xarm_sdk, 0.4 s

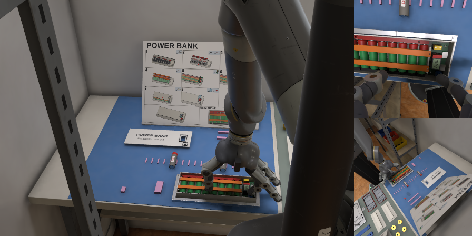R 458 39 51, 5 8 -100, -36 -93 -9, 94, tips 0 -62 176, 30 124 157, 0 55 175, -30 124 157. Base. Camera -308 340 860, 80 -17 -57, -24 -97 -5
arm.set_servo_cartesian([457.9, 38.9, 50.7, -174.6, -0.7, -21.4])
arm.set_gripper_position(523)
arm.move_thumb(0.0, -61.7, 175.8)
arm.move_index(30.3, 124.3, 157.2)
arm.move_middle(0.0, 55.4, 174.8)
arm.move_ring(-30.3, 124.3, 157.0)
base.move(0.0, 0.0, 0.0)

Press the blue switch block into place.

arm.set_servo_cartesian([460.2, 42.6, 36.4, -170.8, 0.1, -22.2])
arm.set_gripper_position(591)
arm.move_thumb(0.0, -61.1, 175.7)
arm.move_index(30.3, 124.0, 157.5)
arm.move_middle(0.0, 67.8, 182.0)
arm.move_ring(-30.3, 124.6, 156.7)
base.move(0.2, 0.0, 0.0)
